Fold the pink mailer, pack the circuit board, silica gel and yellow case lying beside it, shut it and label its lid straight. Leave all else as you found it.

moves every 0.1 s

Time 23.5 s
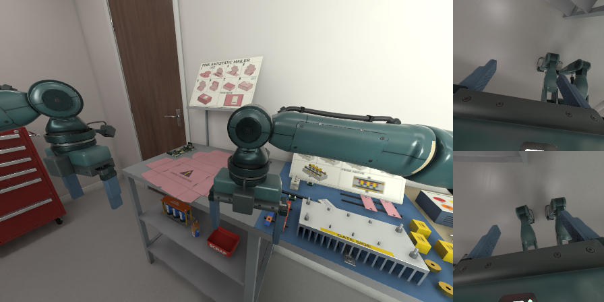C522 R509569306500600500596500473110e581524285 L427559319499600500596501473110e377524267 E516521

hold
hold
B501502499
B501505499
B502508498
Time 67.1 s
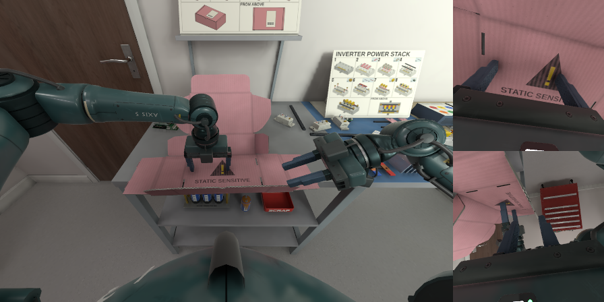C542 R537573303418558504501508400032e628570252 L487596331502600509600498505105e416528305 E500542

R526509465491498489464
R518522479494499493500
R511534495497499497500
R507528508
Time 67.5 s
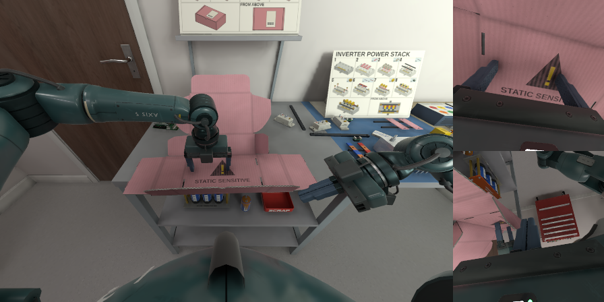C542 R543583296424565498503500400000e633559241 L487596331502600509600498505105e416528305 E500542

R505514516
R501503523
R497497528
R491495529
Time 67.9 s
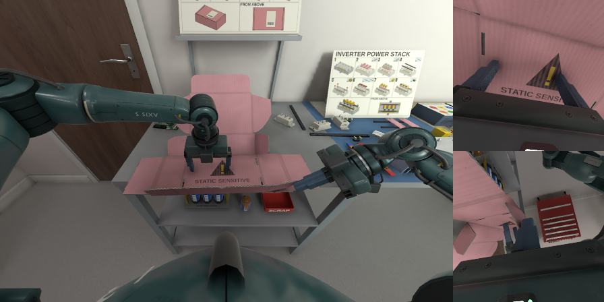C542 R543584306424565498503501400000e629568248 L487596331502600509600498505105e416528305 E500542

R486496528
R480496524
R475496520
R472497514
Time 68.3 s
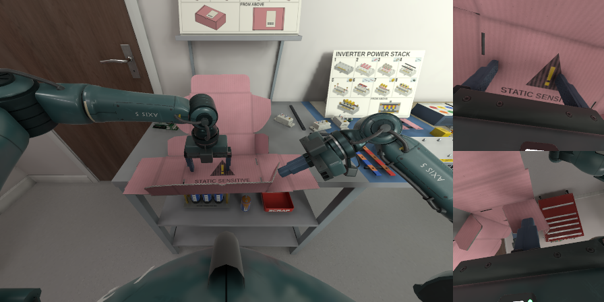C542 R534582315424565498503501400000e622576262 L487596331502600509600498505105e416528305 E500542

R472498510
R474499504
R476501499
R478503495
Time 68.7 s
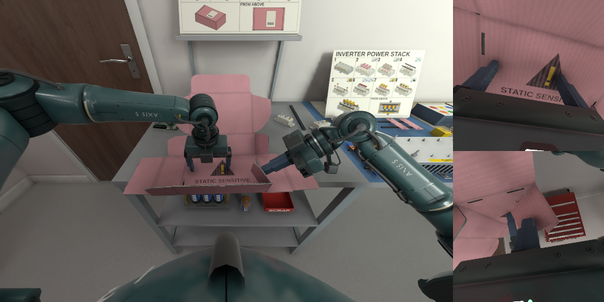C542 R524581316424565498503501400000e615579271 L487596331502600509600498505105e416528305 E500542

R481504493
R489503495
R498502500
R512499507
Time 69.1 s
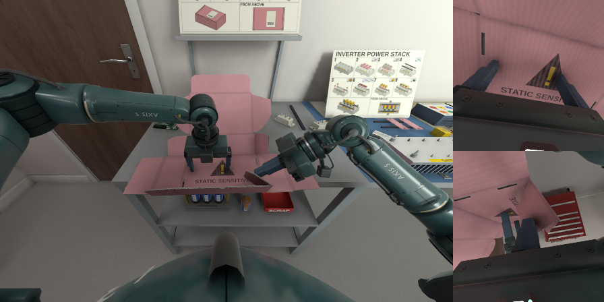C542 R520582314424565498503501400000e613580272 L487596331502600509600498505105e416528305 E500542

R524498511
R532499507
R533501501
R521501500
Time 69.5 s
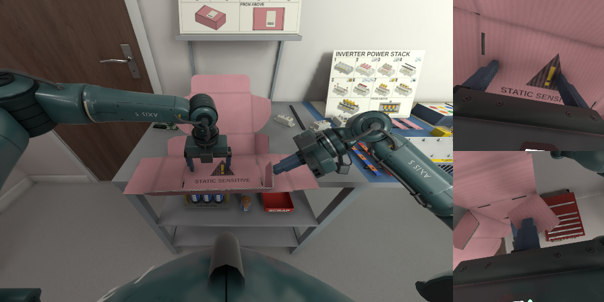C542 R533581316424565498503501400000e619577266 L487596331502600509600498505105e416528305 E500542

hold
R500501501
hold
R502499502499500502520
R511485507497501508500
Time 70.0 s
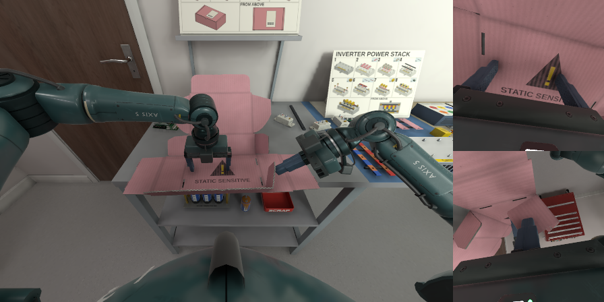C542 R534581316424565498503501400000e620576265 L487596331502600509600498505105e416528305 E500542

R520471512496503515540
R519470516495503518500
R511477518494503518540
R498487523493502519500
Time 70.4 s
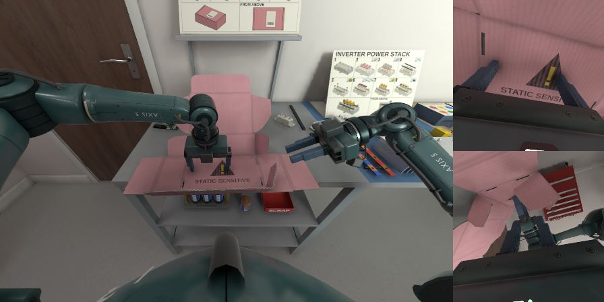C542 R541569322410544498500494400034e621577263 L487596331502600509600498505105e416528305 E500542

R488495529494502519539
R481499537494501519500
R477500541494501518538
R474502539493501518500
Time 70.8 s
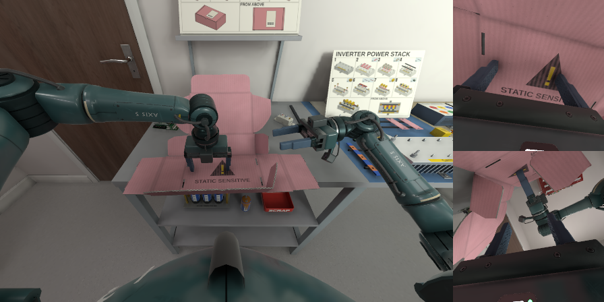C542 R534567336402517496501484401070e609586272 L487596331502600509600498505105e416528305 E500542

R474505533494501517538
R474511524496501511500
R475517514
R485514497
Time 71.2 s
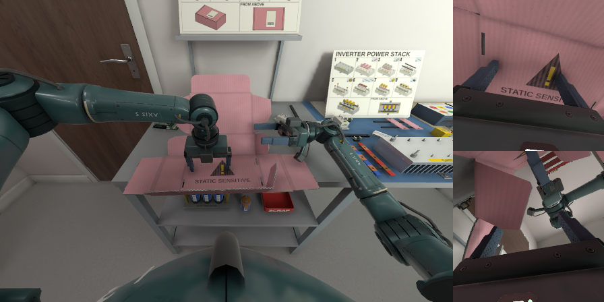C542 R522571346400500496504479402106e597592279 L487596331502600509600498505105e416528305 E500542

R496507481499500499500
R502502476500500500500
R501502476502500500500
R501506476504500499500
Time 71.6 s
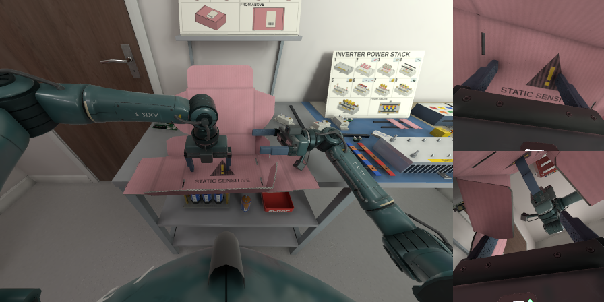C542 R522572337400500497503481402108e600595272 L487596331502600509600498505105e416528305 E500542

R501509476505500499500
R501510478500499500500
R501510482495499500500
R501509489497500499500
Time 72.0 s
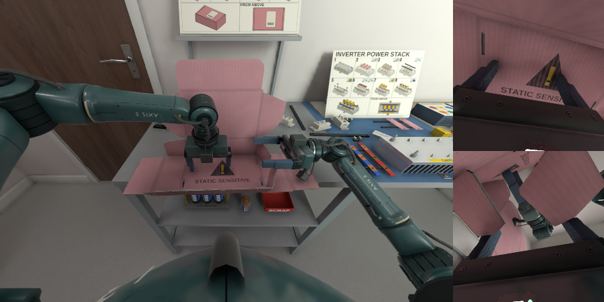C542 R522573328400500497503485401109e604597264 L487596331502600509600498505105e416528305 E500542

R500510496501500499484
R499511500
R498510504498498499472
R497510505498498499500
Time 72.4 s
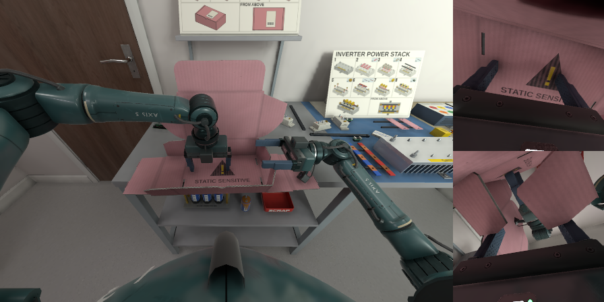C542 R522575328400500498502489401088e604597263 L487596331502600509600498505105e416528305 E500542

R497511505500498500477
R498512504504498500500
R498512503505498499500
R497511501503499499500
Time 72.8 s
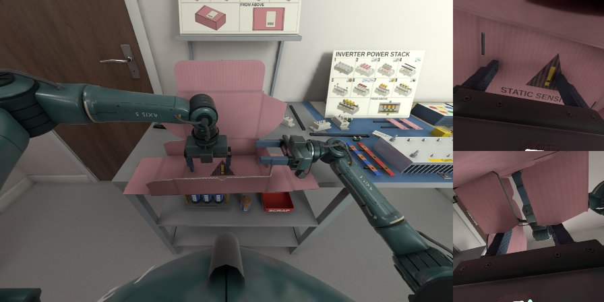C542 R522576331400499497503496400064e602598265 L487596331502600509600498505105e416528305 E500542

hold
hold
L495502498499492496491
L490489496498483489481
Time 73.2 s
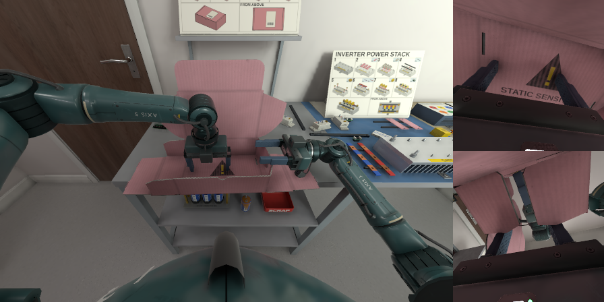C542 R522576331400499497503498400064e601598265 L486596331503600509600496508100e414528304 E500542

L485480493497479485500
L480476494497478483483
L472481494492471477500
L465486494487464470483
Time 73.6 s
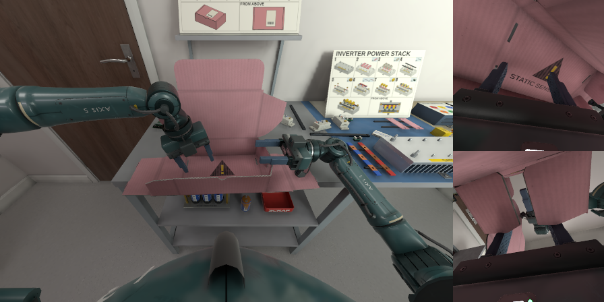C542 R522576331400499497503498400064e601598265 L478587328527596507586473544074e395530293 E500542

L459490495482462468500
L455492497478463468493e451520438
L450497503474466470500
L448501510472470471500
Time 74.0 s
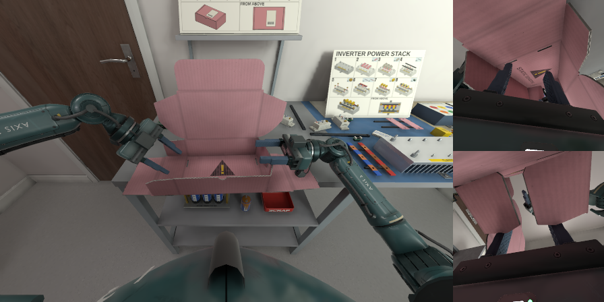C542 R522576331400499497503498400064e602598265 L459583327564576505533466588058e374540268 E500542

L453505519469474472500
L464506525469479474500
L482507532480487483500
L500506533
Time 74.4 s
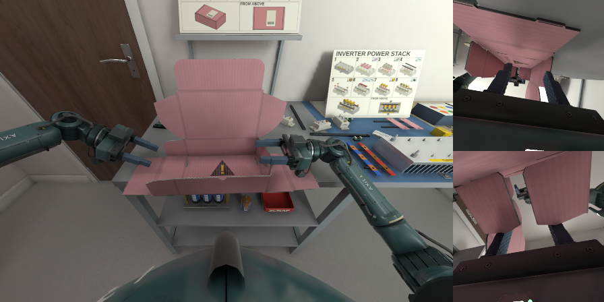C542 R522576331400500497503498400064e602598265 L443585337586550503497499600058e373546265 E500542

L518504521499500500500
L528502505
L524501486e498496497
L517501472
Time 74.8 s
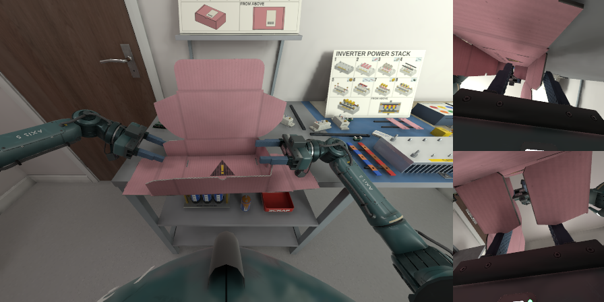C542 R522576331400499497503498400064e602598265 L451586340586550503497500600058e375547271 E500542

L515501467
L519501470500500500497
L529501479
L538501488
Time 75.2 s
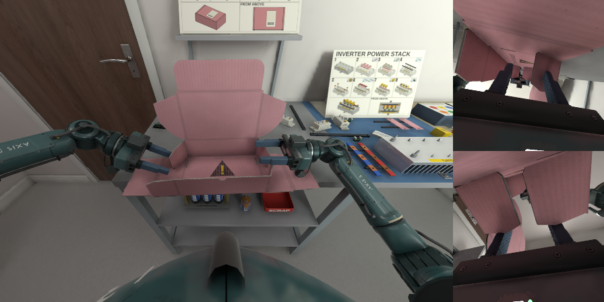C542 R522576331400500497503498400064e602598265 L460586328586551504496500600055e372546265 E500542

L541501497
L534500502
L504500499e500497501
L470500494e489495479
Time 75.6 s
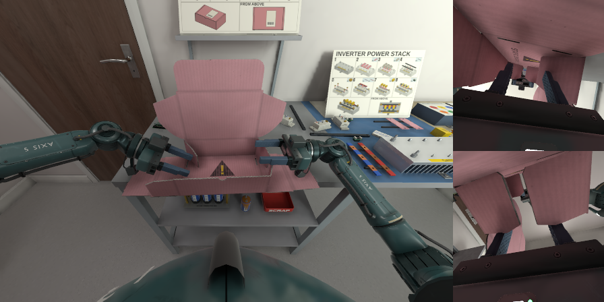C542 R522576331400499497503498400064e601598265 L471586326586551503496500600055e375546270 E500542

L449500489500500499500
L446501485
L450501479
L458500474
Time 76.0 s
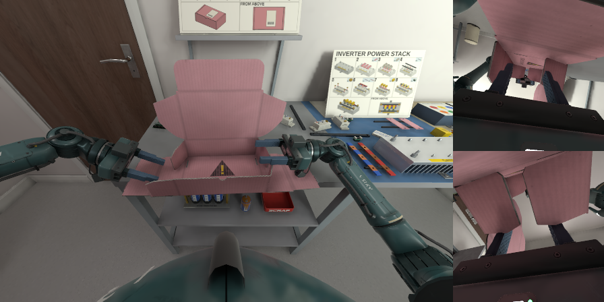C542 R522576331400499497503498400064e602598265 L450586320586550504496500600055e368545253 E500542

L478500474
L498501478
L516501489
L526501502
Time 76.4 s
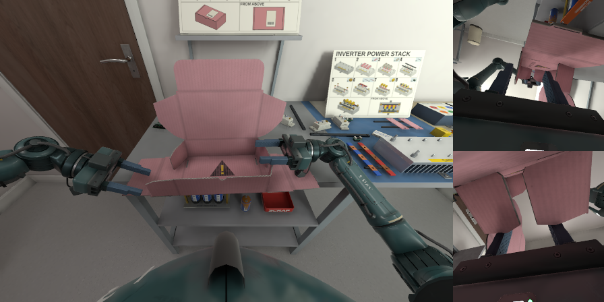C542 R522576331400499497503498400064e601598265 L445586311586550504496500600055e366544244 E500542

L522501519
L513501531
L507501535
L509501532e510500531
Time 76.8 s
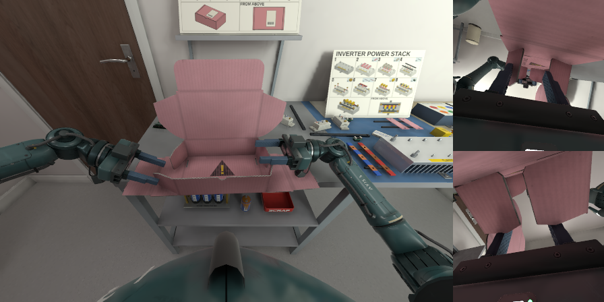C542 R522576331400499497503498400064e602598265 L453586319586550503497500600055e369546256 E500542

L525501523
L543500513500500500511
L553501505500500500500
L552501503501499500525
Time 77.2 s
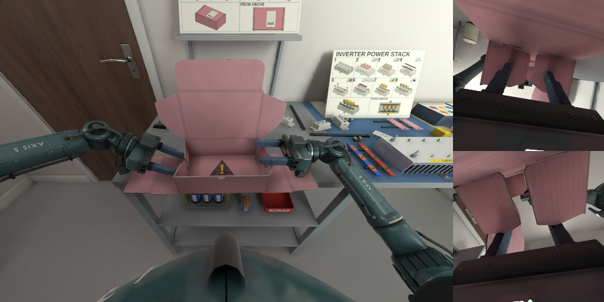C542 R522576331400499497503498400064e602598265 L469586328587550502497500600066e375546270 E500542

L536501501
L519500500500500500524
L509500501
L506501501500500500520
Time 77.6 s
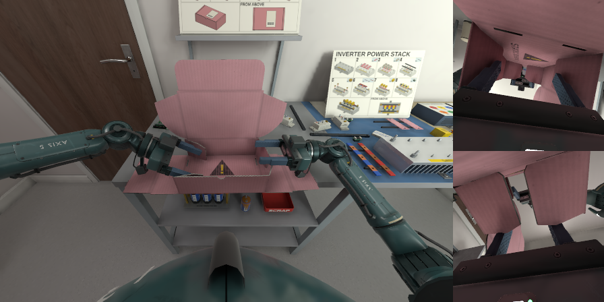C542 R522576331400499497503498400064e602598265 L480586328587550503497500600098e378546276 E500542

L505501501
L504501501
hold
hold
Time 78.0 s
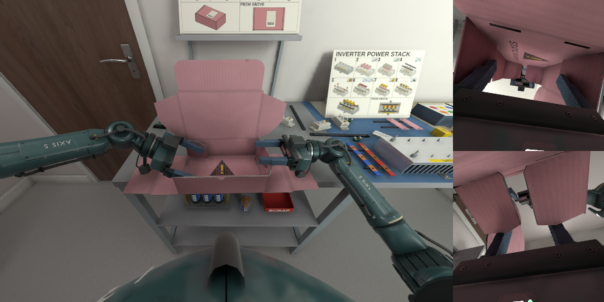C542 R522576331400499497503498400064e601598265 L481586328587550503497500600110e379547277 E500542

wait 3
L501502501
hold
hold
L500501501
hold
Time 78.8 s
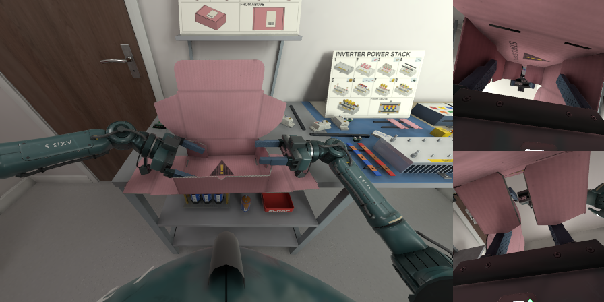C542 R522576331400499497503498400064e601598265 L481586328587550503497500600110e379547277 E500542

L499501501500500500490
L494501502500500500490
L488500502500500500490
R499507500 L482500501499500500480
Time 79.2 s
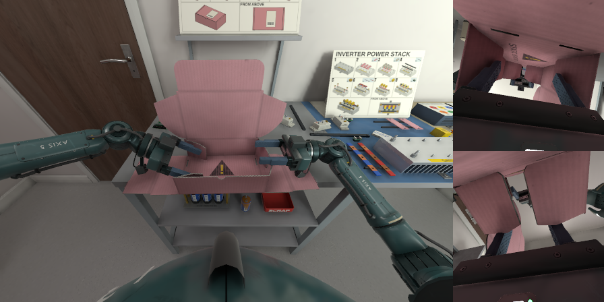C542 R522576331400499497503498400064e601598265 L479586328587550503497500600095e378547276 E500542

R499504500 L477501500499501500470e493497489
L470500500
L464499500500500500473
L457498499
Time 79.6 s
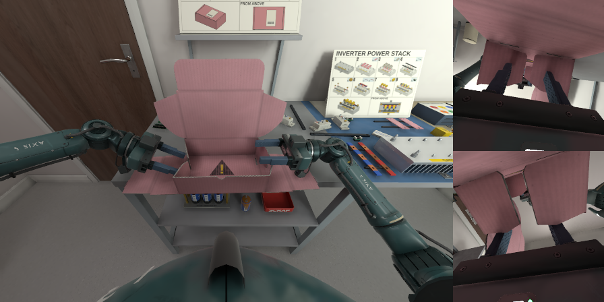C542 R522576330400500497503498400065e602598265 L464586328587550502497500600055e374546268 E500542

R499504501 L454498497500498501475
L456498488499491503500
L459499478498483506478
R499504500 L461500473498478506500
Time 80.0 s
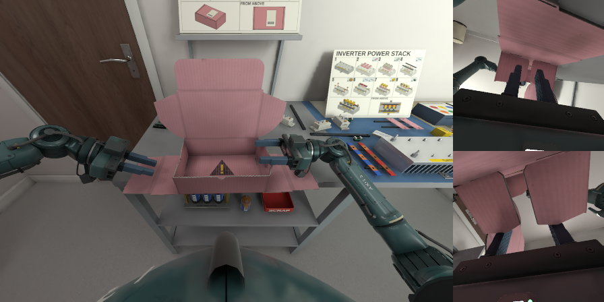C542 R522576330400500497503498400065e602598265 L445585321582555516480501598021e367544250 E500542

L462502473498478506484
L461511472498481505500
L460520471498484505489
L464530474498485505500e506495453
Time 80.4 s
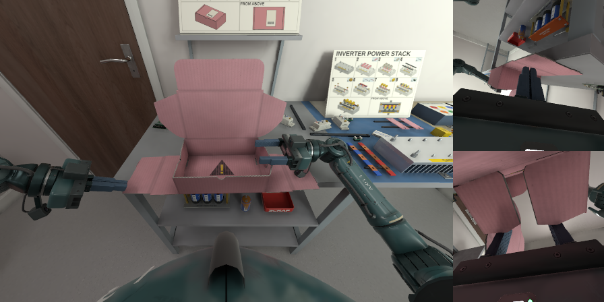C542 R522576330400500497503498400065e602598265 L431589310571561534456501590001e366541223 E500542

L473536481498487504500e505497467
L488537494499492502500
R499505500 L502533506
R499510500 L511522513
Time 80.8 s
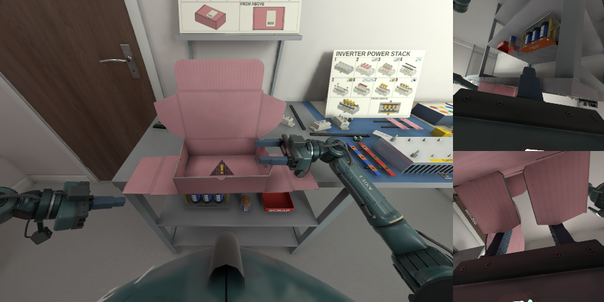C542 R522576330400500497503498400065e602598265 L425604307564564542445500583000e367541218 E500542

R500514500 L513507514500500501500
R500515500 L509487510501501502500
L504470507504504505500
L503457506511513511500
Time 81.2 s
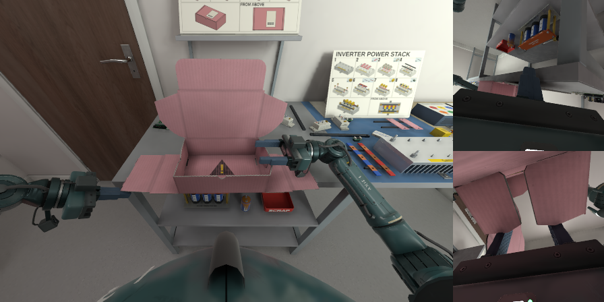C542 R522576331400499497503499400063e601598265 L428597312562566542449493586000e366541223 E500542

L507450506518521518500
L514451507521524521500
L520456509521526522510
L524464514521528522507
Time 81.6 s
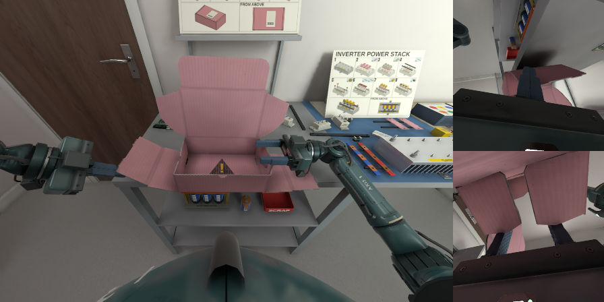C542 R523576331400499497503499400063e602598265 L435577314556572541491456589003e366541226 E500542

L525470518521529523515
L527477519520529523500
R497514500 L529481520519531523519
L530487521518531523500e510493553
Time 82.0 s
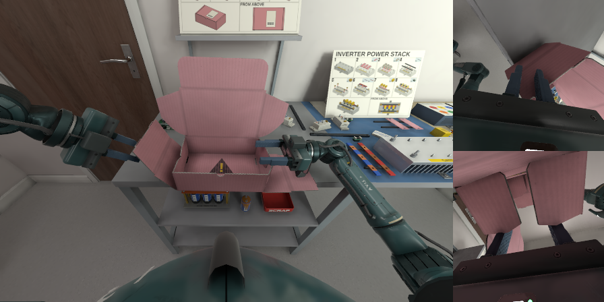C542 R522576331400499497503499400064e601598265 L446568322548578540545439565027e367541246 E500542

L530491522517531522514e515489553
L529496523516531522500
L529500524515530521505
L535504524513527519500
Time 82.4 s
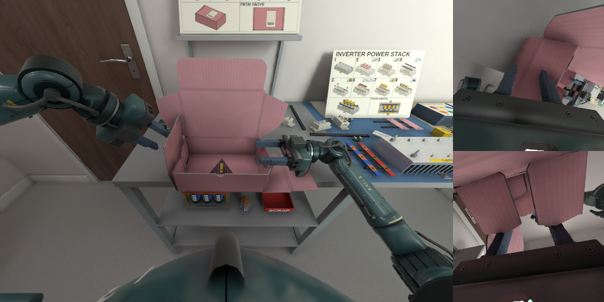C542 R522576331400499497503499400063e601598265 L459566331541583539584449521040e374537268 E500542

L539507522510523515500
L527506514506514509500
hold
L501502502
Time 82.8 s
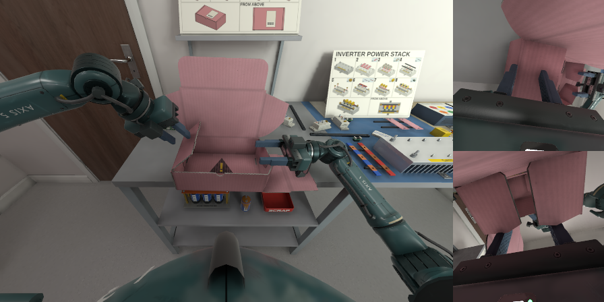C542 R522576331400499497503500400064e601598265 L468567335538584539591458502040e382535281 E500542

L500502502
L501503503499500500515
L503509508499502504500
L506516513500504507521
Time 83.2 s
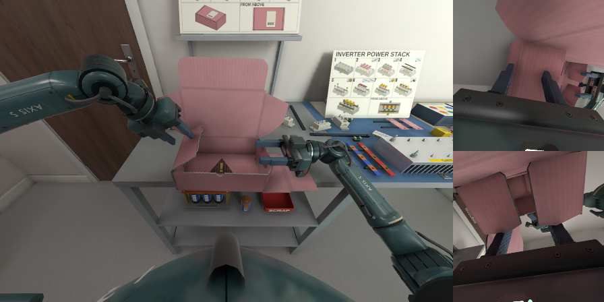C542 R522576331400499497503500400064e601598265 L469570337535586537592462499055e383535282 E500542

L507519511500503509500
L505519505500501510505
L503518502500499510500
L502518501500499509500e511496510
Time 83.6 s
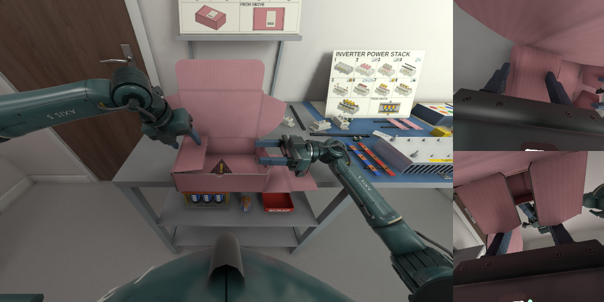C542 R522576331400499497503500400064e601598265 L471577339524590537597475498065e389535289 E500542

L501518501500500508500
L500517501500500507492
L498517501499500506500
L496517501499500506486
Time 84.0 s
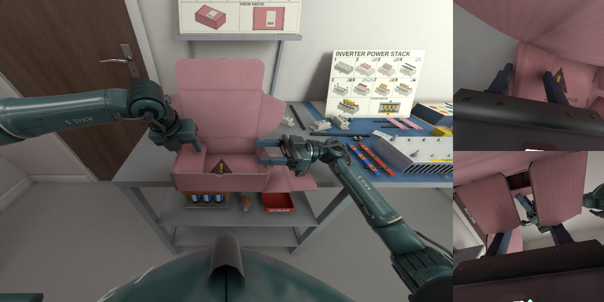C542 R522576331400499497503500400064e601598265 L471583339516591537599484497053e392535292 E500542

L495515501500500506500
L495513501500500506492
L495511501499500505500
L495508501499500505471
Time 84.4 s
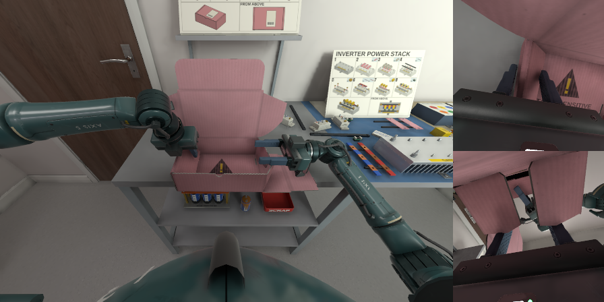C542 R522576331400499497503500400064e601598265 L469588339508592537600492497037e394536293 E500542

L494506503500500505500
L492503505500500504467
L494501505500500501500
L497501503500500497500
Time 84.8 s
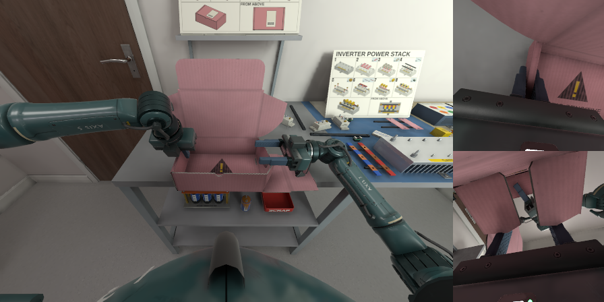C542 R522576331400499497503500400064e601598265 L466589340504593537600496498010e394535293 E500542

L498502502500500490500
L498502502499501484500
L497502502499501487500
L497503501500501493500
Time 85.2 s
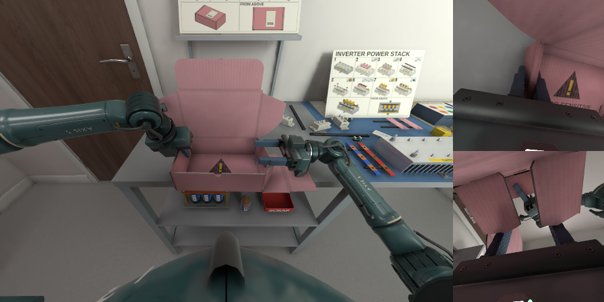C542 R522576331400499497503500400065e601598265 L466588340514592537599486499014e390538290 E500542

L498503501500501503500
L498504501500501511500
L498504502500501508500
hold
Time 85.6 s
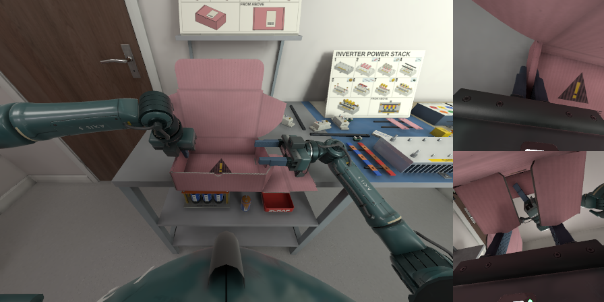C542 R522576331400499497503500400065e601598265 L465589340502593537600498499009e394535294 E500542

hold
L499510501500501503500
L498517501500501507500
L498525501500501507500
